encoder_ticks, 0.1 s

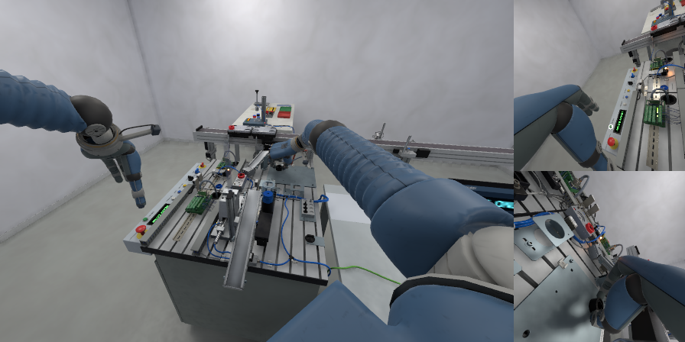R joints 93 29 -32 31 -91 49 52, 891 -764 30, 36 -33 -88, 74 67 5, 17, tips 26 44 198, 28 104 200, 11 69 105, -18 66 94. L joints 128 6 48 89 92 48 -99, 771 -16 244, 0 0 -100, -100 0 0, 154, tips 26 17 196, 37 -167 198, 7 -168 200, -22 -169 194. Torso joints 230. Camera 97 -56 632, 71 -48 -52, -56 -83 0
3106,2373,1684,2401,1008,2610,2640,17,26,44,198,28,104,200,11,69,105,-18,66,94,3507,2121,2593,3057,3098,2594,923,154,26,17,196,37,-167,198,7,-168,200,-22,-169,194,230

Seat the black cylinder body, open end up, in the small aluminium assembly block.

3105,2373,1684,2400,1008,2610,2641,2,27,56,195,30,93,197,11,70,102,-18,68,91,3507,2121,2593,3057,3098,2594,923,154,26,17,196,37,-167,198,7,-168,200,-22,-169,194,230
